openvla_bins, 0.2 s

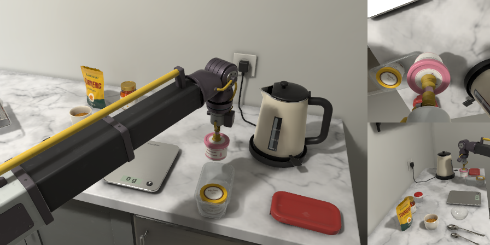R 90 45 946, 0 84 54, 35 -50 79, 0. Camera 1589, 0 -84 -54

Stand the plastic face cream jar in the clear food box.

130 142 107 128 128 128 0
